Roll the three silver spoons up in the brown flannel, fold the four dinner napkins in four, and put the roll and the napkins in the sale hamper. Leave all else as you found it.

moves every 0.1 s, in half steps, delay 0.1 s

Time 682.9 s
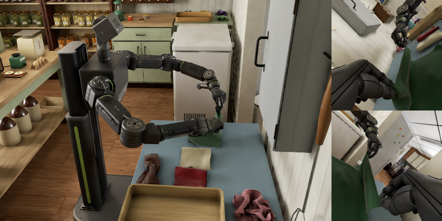C528 R554706582529589535555454570000t514539602i519547605m504544604r492536547l481535543e463666520 L567706641512589456477545586000t512464606i522457606m502461606r492464547l482465543e499668723

R445514513502484500500 L444514515498506500500
R447516513502482500500 L446516515498508500500
R447518513502482500500 L447518515
R449522513500482500500 L449522515500508500500
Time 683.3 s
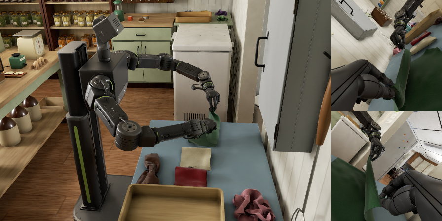C528 R546708584527589538549453573000t514539602i519547605m504544604r492536547l481535543e459668517 L559708643511589455480546586000t512464606i522457606m502461606r492464547l482465543e494669729

R451524510500484500500 L451524514500508500500
R453526510500484500500e487510496 L453524514500508500500
R457524510500484500500 L455524514
R459526509500484500500 L457524512500506502500
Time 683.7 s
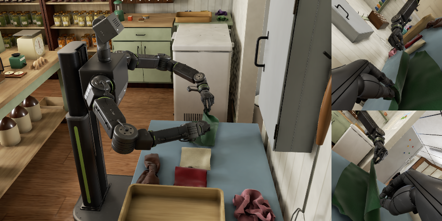C528 R539712586524588541543453577000t514538602i519547605m504544604r492536547l481535543e456671516 L552712645509588454484547587000t512464606i522457606m502461606r492464547l482465543e491671733

R461524509500486500500 L461524511500506500500
R463524509500486500500 L463524509500508500500e487506512
R465522507500486502500 L465522509
R469520506500488500500 L469520508500506500500
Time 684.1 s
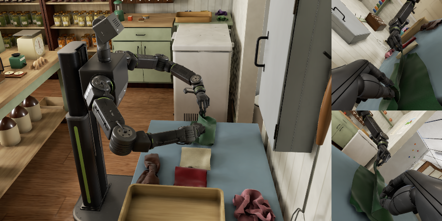C528 R533716587521588542537453580000t514538602i519547605m504544604r492536547l481535543e454672516 L546715647508588454486547587000t512464606i522457606m502461606r492464547l482465543e488672736

R474516505500490500500 L477516507
R482510504500494500500 L485510506
hold
hold
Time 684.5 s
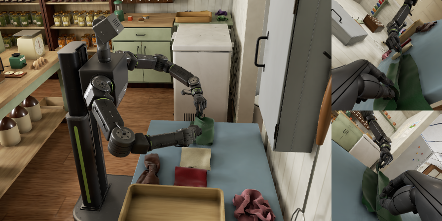C528 R529718588518588543532453582000t514538602i519547605m504544604r492536547l481535543e453674516 L542718648507588454488547588000t512464606i522457606m502461606r492464547l482465543e486673738

hold
hold
R492502499500498500500 L492504503500502500500
R488506500500496500500 L488508504
R482510502500494500500 L483512506500504500500
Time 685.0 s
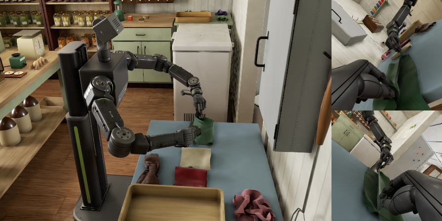C528 R529719588517588544532453582000t514538602i519547605m504544604r492536547l481535543e452674516 L541719648506588454488547588000t512464606i522457606m502461606r492464547l482465543e486673738

R480512503500492502500 L481512507
R478512503 L481512507498504500500
R480512503 L483510506
R482510502500496500500 L482510504500504500500
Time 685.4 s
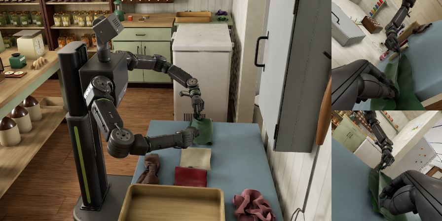C528 R526721589515588544529453583000t514539602i519547605m504544604r492536547l481535543e452675516 L538721649505588453490547588000t512464606i522457606m502461606r492464547l482465543e484674739

R484510502 L484508504
R488508502 L486506504
R490506499500498500500 L490506503500502500500
hold
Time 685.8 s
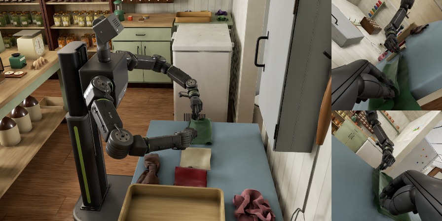C528 R524723589515588544528453584000t514539602i519547605m504544604r492536547l481535543e451676515 L536722649505588454491547588000t512464606i522457606m502461606r492464547l482465543e483675739

hold
hold
hold
R496500499494500503500t500504499l500499500
R496502499486500504500t499498500i500498499m501501500r500499503l501498502
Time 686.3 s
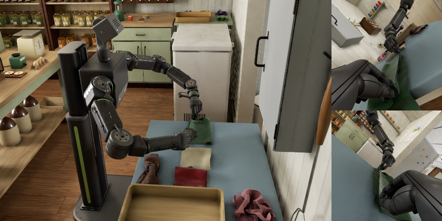C528 R524723589515588545528453584000t514539602i519547605m504544604r492536547l481535543e450676515 L536723649505588453491547588000t512464606i522457606m502461606r492464547l482465543e483675739

R496504497477500507500t499491502i500502500m501505501r500497505l501498505
R496504497471500508500t499491502m501505501r500499504l501498506
R496504497469500510500t498487502i500505500m500509501e526460501
R496504497467500510500t499494500i500502500m500504500r500500502l500500503
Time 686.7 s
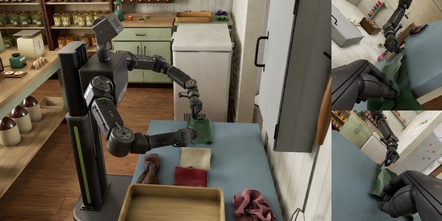C528 R523724588511593534529464588006t513531604i520550605m505549605r492534552l482533548e452673515 L536723649505588453491547588000t512464606i521458606m502461606r492464547l482465543e483675739

R496504499469502510500t500495500i500504500m500504500
R496504501469504510500t500499500m500501500
R494502503473508510500r500500502
R494500503477510509500
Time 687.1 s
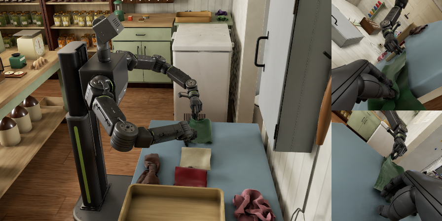C528 R522725588506598519532480593016t512525605i520554605m505554605r492534553l482533550e456667515 L536723649504588453491547588000t512464606i521458606m502461606r492464547l482465543e483675739

R492500501483512506500
R488500500488512504500r500500501
R483498496492512503500
R481498494494514503500
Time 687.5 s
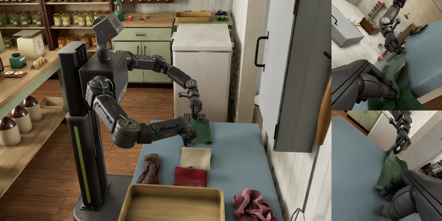C528 R521725587504600509538490592016t512525605i520554605m505554605r492534555l482533550e458664516 L536723649504588453491547588000t512464606i521458606m502461606r492464547l482465543e483675739

R479498491496516503500
R479500491496516501500
R479500491498518500500
R479498493498520500500t500499500i500501500m500501500e485486490
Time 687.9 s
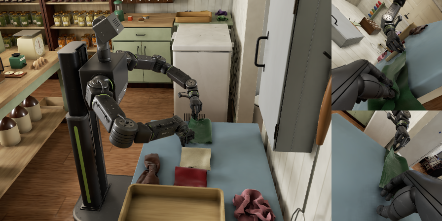C528 R519725586503600507545493589016t512525605i520554605m505554605r492534555l482533550e456662514 L536723649504588453491547588000t512464606i521458606m502461606r492464547l482465543e483675739

R481492496500524500500
R484484498500528500500t500498500i500502500m500502500
R486474498500532500500
R486466500500536500500t500498500m500502500
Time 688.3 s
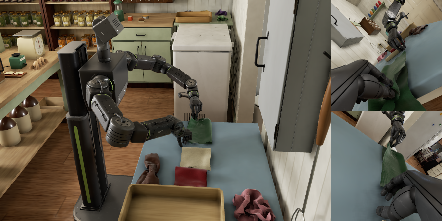C528 R516724585504600506556493582019t512523605i520555605m505555605r492534555l482533550e453660512 L536723649504588453491547588000t512464606i521458606m502461606r492464547l482465543e483675739

R490464499500534500500
R492468501500530500500
R494478499500520500500
R496486501
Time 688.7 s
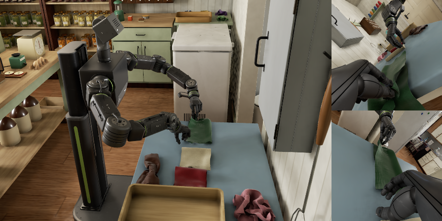C528 R515719585505600505570493572022t512522605i520556605m505557605r492534555l482533550e450659511 L536723649504588453491547588000t512464606i521458606m502461606r492464547l482465543e483675739

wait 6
R498500502
hold
hold
hold
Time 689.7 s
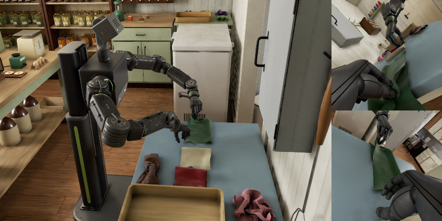C528 R514718585505600505572493569022t512522605i520556605m505557605r492534555l482533550e449659511 L536723649504588453491547588000t512464606i521458606m502461606r492464547l482465543e483675739

R505498507500506500500t501498500i500502500m500502500
R510498513500512502500
R519496522498518502500t500497500i500504500m500503500
R524496527498522502500i500502500
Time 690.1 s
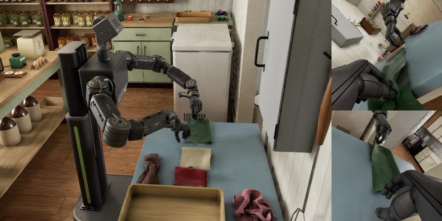C528 R515718586504600504574494567025t513520605i520558605m505558605r492534555l482533550e450659511 L536723649504588453491547588000t512464606i521458606m502461606r492464547l482465543e483675739

R530496532498526502500t500497500i500504500m500503500
R533496536498530502500t500498500i500502500m500502500
R535496538498532502500t500496500i500504500m500504500
R535496538498532502500t500498500i500501500m500502500
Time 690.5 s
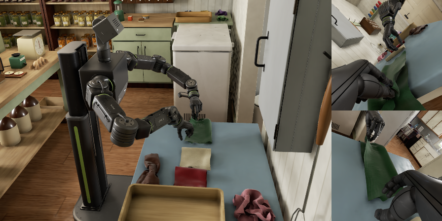C528 R520718591503600503582496556031t512518605i520562605m505561605r492534555l482533550e457661515 L536723649504588453491547588000t512464606i521458606m502461606r492464547l482465543e483675739

R533496536498530502500t500496500i500504500m500504500
R531498534498528502500t500498500i500501500m500501500e552510540
R530500530498528502500t500497500i500503500m500503500e547506536
R528502529498526502500
